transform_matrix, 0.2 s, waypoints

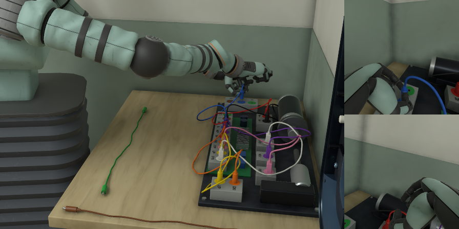R 670 0 998, 33 52 -79, 94 -22 25, 12, tips 14 22 90, 14 57 92, 5 36 62. L 666 135 907, 38 -62 -69, -86 -50 -3, 3, tips 15 -27 91, 15 -47 92, 6 -37 53. Base. Camera 271 -1317 1484, 10 91 -40, 99 -11 1
right matrix: 0.043 0.942 0.333 0.670 0.825 -0.221 0.520 0.000 0.563 0.252 -0.787 0.998; gripper: 0.012; thumb: 0.014 0.022 0.090; index: 0.014 0.057 0.092; middle: 0.005 0.036 0.062
left matrix: 0.327 -0.865 0.381 0.666 -0.604 -0.501 -0.619 0.135 0.727 -0.028 -0.686 0.907; gripper: 0.003; thumb: 0.015 -0.027 0.091; index: 0.015 -0.047 0.092; middle: 0.006 -0.037 0.053
base: 0.000 0.000 0.000

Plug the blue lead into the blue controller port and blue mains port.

right matrix: 0.046 0.945 0.325 0.669 0.827 -0.219 0.518 0.000 0.560 0.245 -0.791 0.998; thumb: 0.014 0.022 0.091; index: 0.014 0.056 0.092
left matrix: 0.325 -0.865 0.382 0.666 -0.604 -0.501 -0.620 0.135 0.728 -0.030 -0.685 0.903; gripper: 0.000; thumb: 0.017 -0.046 0.079; index: 0.020 -0.029 0.077; middle: 0.006 -0.036 0.054
base: 0.000 0.000 0.001
